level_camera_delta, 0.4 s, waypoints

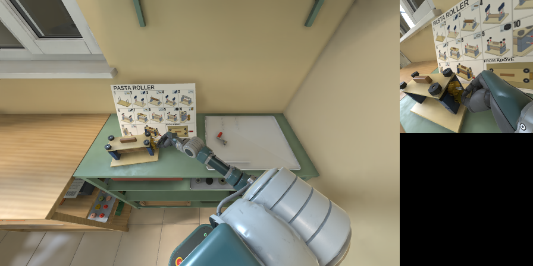R -213 568 392, -83 54 -14, -17 0 99, 0, tips 15 41 123, 17 53 124, 6 43 72, -10 40 64, -21 39 58. Base. Head -39 50. Camera 619, 0 77 64, 100 0 0

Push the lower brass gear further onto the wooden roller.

R501500501500500500500t500494502i500505501m500500502r500500502l500500502 B500500498
